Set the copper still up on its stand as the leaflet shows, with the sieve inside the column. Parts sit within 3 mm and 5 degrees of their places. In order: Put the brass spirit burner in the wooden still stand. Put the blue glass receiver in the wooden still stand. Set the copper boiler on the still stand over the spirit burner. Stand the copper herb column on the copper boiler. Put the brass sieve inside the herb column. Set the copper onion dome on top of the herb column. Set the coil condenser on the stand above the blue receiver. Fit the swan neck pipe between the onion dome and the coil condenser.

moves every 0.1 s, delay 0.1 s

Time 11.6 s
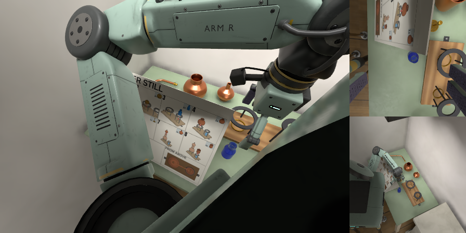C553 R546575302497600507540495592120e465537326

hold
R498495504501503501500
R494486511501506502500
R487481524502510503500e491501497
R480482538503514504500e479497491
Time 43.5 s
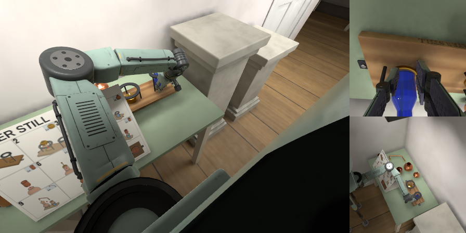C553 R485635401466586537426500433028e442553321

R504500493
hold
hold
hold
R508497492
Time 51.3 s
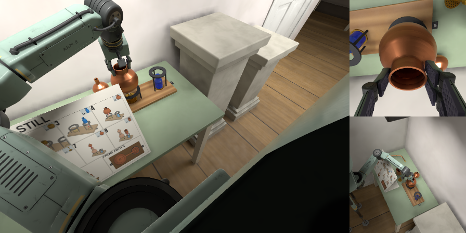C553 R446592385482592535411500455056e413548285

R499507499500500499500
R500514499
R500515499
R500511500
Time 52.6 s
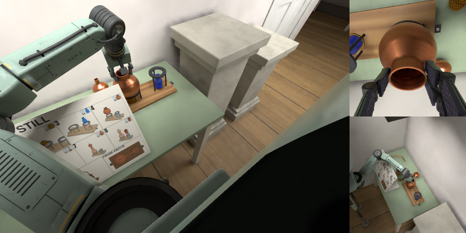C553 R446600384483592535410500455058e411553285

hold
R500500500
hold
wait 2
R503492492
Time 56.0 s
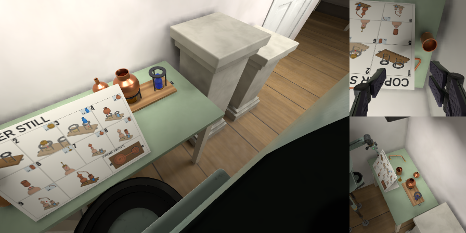C553 R379575269480594528420501440071e429563182

R469533475499498501500e505520493
R475533484499498501500
R482527492499498500500
R491515498
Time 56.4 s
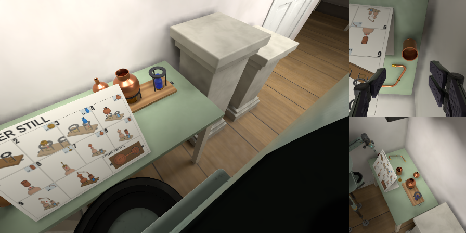C553 R367588260479594527422501438071e431571180

hold
hold
hold
R498511504
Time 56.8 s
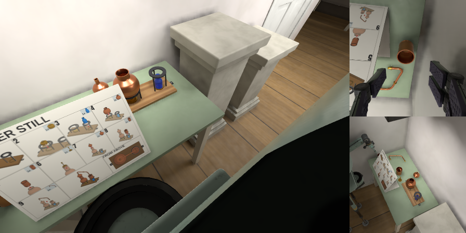C553 R366590259479594527422501437071e430572180

R495523508500499501500
R493535512e497517503
R492540513e497518503
R492541514
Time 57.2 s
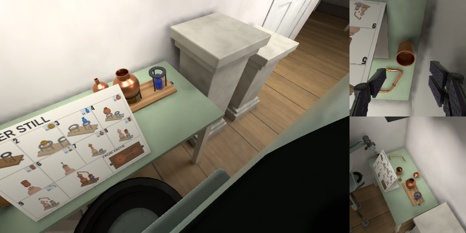C553 R364601263478594526423500436071e429578182

R492540514
R491535514500500501500
R491534513e495517508
R492529511e496512507
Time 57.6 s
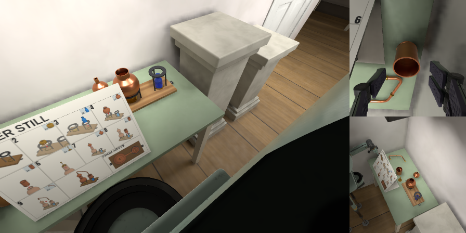C553 R360616269478594526423500437071e426586185

R493526509e497511506
R496521505e499510503
R499515503e501506500
R500508500e501504500
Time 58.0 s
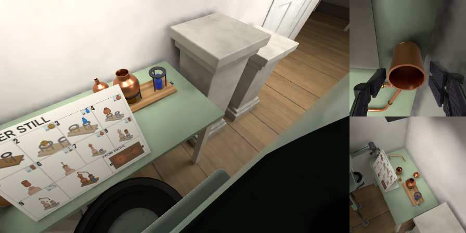C553 R358627272478594526423500436071e426590187

R500502500
hold
hold
R500500500500500500460
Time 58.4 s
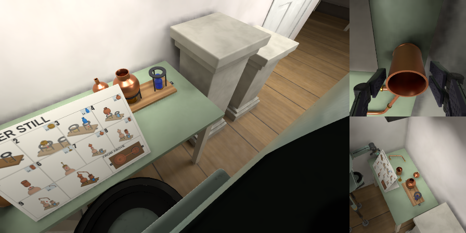C553 R358628272478594526423500436071e426591187

R500500500500500500460
R500500500500500500460
R500500500500500500460
R500500500500500500460
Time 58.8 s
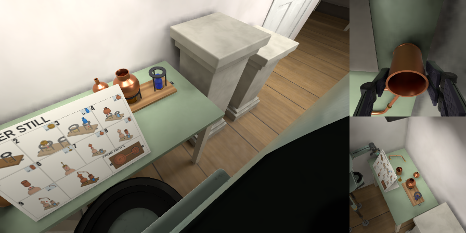C553 R358628272478594526423500436056e426591187

R500500499500500500490
R500500499500500500490
R500500500500500500490
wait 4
R500487500
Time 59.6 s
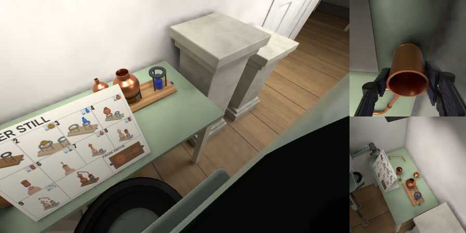C553 R358628272478594526423500436056e426591187

R500473500
R500459500e495477500
R500451500e492472504
R500447500500501500500e494470503
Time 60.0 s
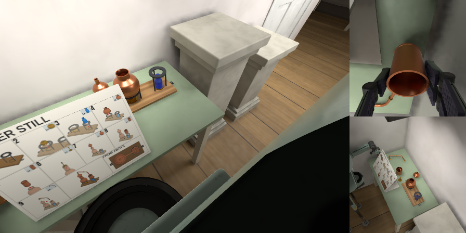C553 R358616272478594526423500436056e424582187

R500447500
R500447500
R500446501e494470508
R500444501500501500500e495466509
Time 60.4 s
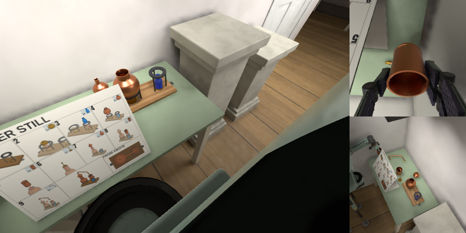C553 R358596272478594527422500437056e422574189

R501444501e495467511
R503443503e496466513
R505444507500501500500e496465516
R511446515e496466518
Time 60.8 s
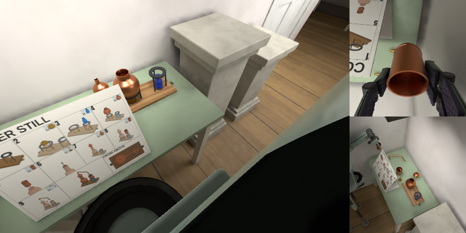C553 R359569273479594527422500438056e419555196

R516452523e496469520
R523465531500501500500e496475520
R529475538e496478520
R532488542e495485518
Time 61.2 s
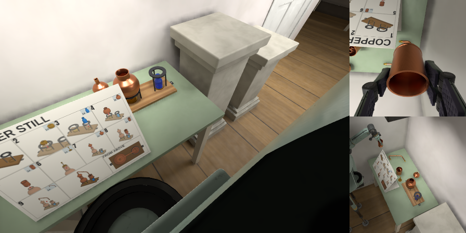C553 R367551284479594527421500439056e418544204

R534498544500501500500e493490519
R534506546e492494520
R534511546e492495520
R534513544501501500500e492496521
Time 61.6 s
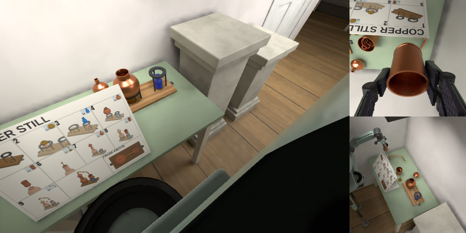C553 R381551302479594527420499440056e415540212

R534514544e492495524
R533514544e492495527
R533513544500501499500e493493530
R533513543e494492532
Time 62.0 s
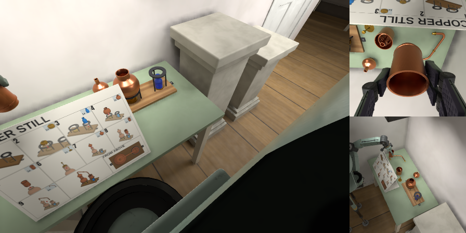C553 R394557319479594527420499440056e412538221

R534513544501501500500e494494536
R534513544501501500500e489506542
R534513545
R534514545500501500500
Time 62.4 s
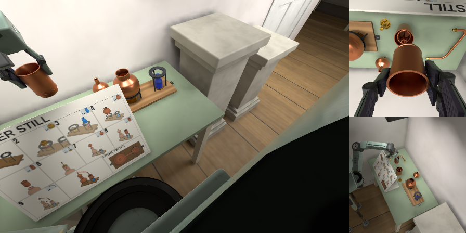C553 R410563339480594528419500441056e408538241

R533513544e498504547
R533513544501501500500e498511550
R533514544
R533513544501501500500
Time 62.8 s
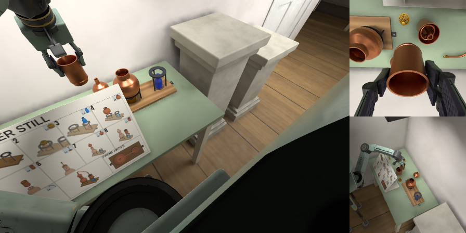C553 R424569358480594528418500442056e408540262

R534513544
R533513543e514498544
R531512541500501500500e517497542
R527510535e516500536
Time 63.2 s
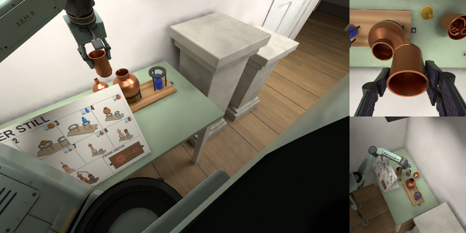C553 R438575376480594528418500443056e415539282

R520508527501501500500e512502527
R510504514
R503500504
hold
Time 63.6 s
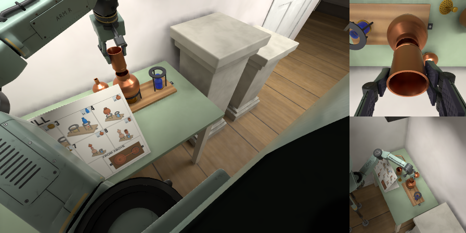C553 R445578385480594528418500443056e418540289

hold
R500506499
R500511499
R499512500
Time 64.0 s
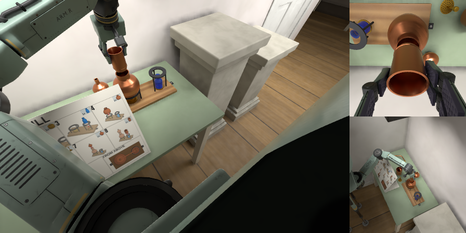C553 R445579385481594529417500444056e417541289

R499509500
R500508499
R500508499
R500507500
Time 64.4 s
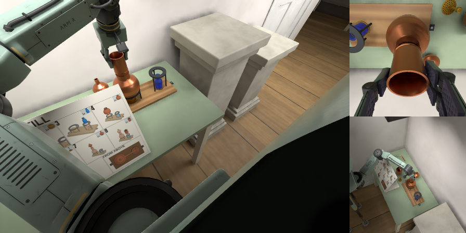C553 R445584385481594529417500444056e416543289

R500506500
R500503500
R500501500
hold
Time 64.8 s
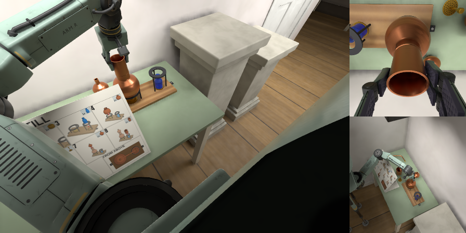C553 R445586385480594529417500444056e416544289

hold
R500501500500500500520
hold
hold
hold
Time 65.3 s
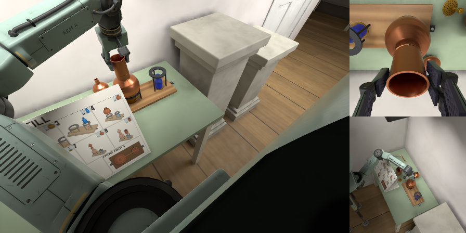C553 R445586385480594528417500444069e416544289

hold
hold
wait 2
R500489500
R500477500e505487499
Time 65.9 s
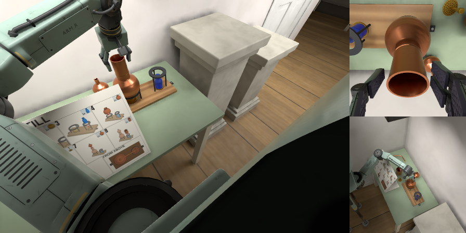C553 R445586385480594528417500444076e416544289

R500467500500498500500e508483500
R499465499500496500460e509483501
R493472498500491499500e508486501
R485484496499487498500e504491498
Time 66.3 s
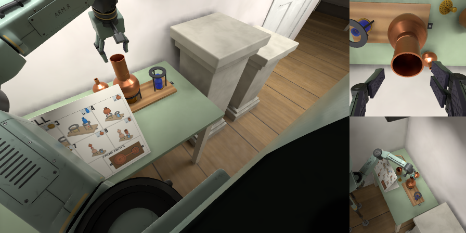C553 R445572385480594528420500440075e420537289

R475497494499484498500e499497496
R467506492499482498500e495501492
R464513490499481497500e492505490
R464516487499481497500e491506488
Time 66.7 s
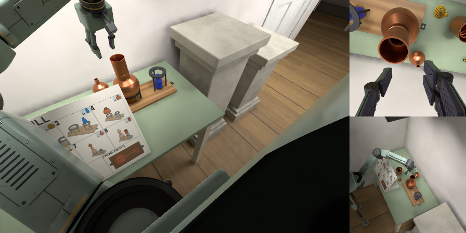C553 R434571382477595521436502423043e418537286

R470518483499482498500e490506486
R477518479499482498500e490506484
R486518473499481498500e490504481
R494518469499482498500e490503478
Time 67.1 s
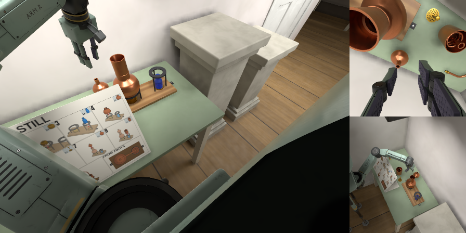C553 R422579375476596514460503408036e414539279

R502519466499482498500e491502477
R507521465499482497500e492503478
R508524469499482497500
R507528474498481497500
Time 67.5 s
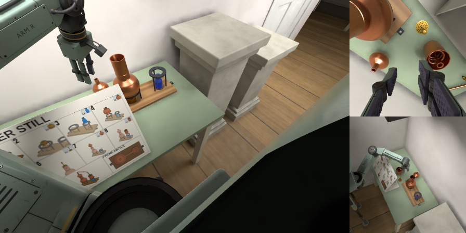C553 R423587360476597507485503401036e410540270

R506533480498481497500
R505536485499482497500
R503535491499484498500e496511500
R501533494499485498500e497510503
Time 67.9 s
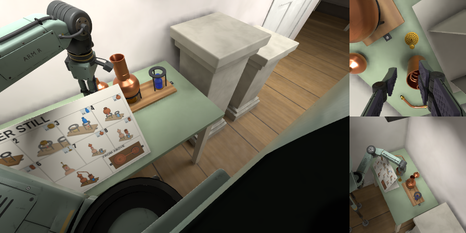C553 R425601353479598499512502401036e407545268

R501528497499488498500e497510503
R501521498499491498500
R501512500500495499500
hold
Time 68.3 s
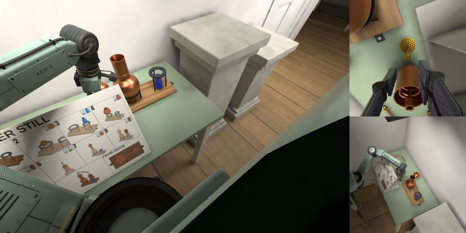C553 R425612351482598495528500404036e407549269

R500500500
hold
R500502500
R499509500
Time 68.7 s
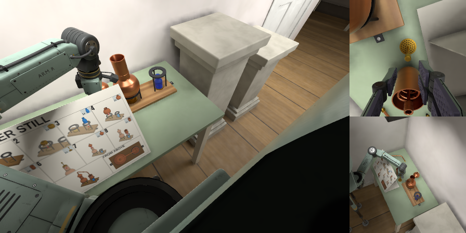C553 R425613351482598495528500404036e406550269

R499517499499500500500
R499521499
R500519500
R500516500
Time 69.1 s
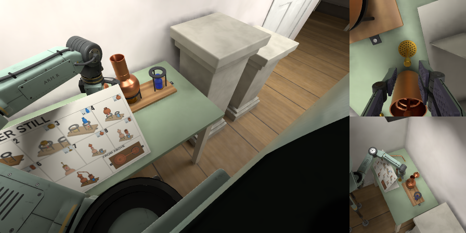C553 R425620351482598494528499404036e405554270

R500512500e499503499
R500507500
hold
hold
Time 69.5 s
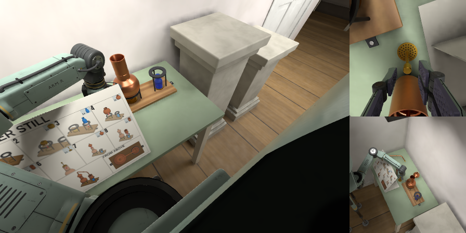C553 R425624351482598494528500404036e405555270

hold
R500500500500500500464
hold
hold
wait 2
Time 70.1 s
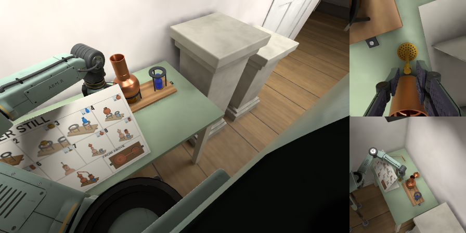C553 R425624351482598494528500404020e405555270

hold
hold
hold
hold
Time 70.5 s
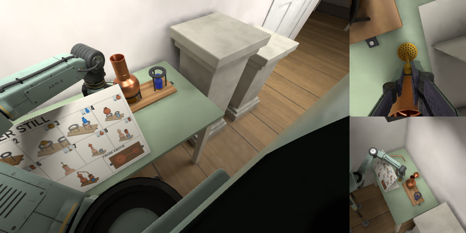C553 R425624351482598494528500404013e405555270

hold
R500489500500501500500
R500476500500503500500
R500462500500508500500
R500453500500513500500e505478493
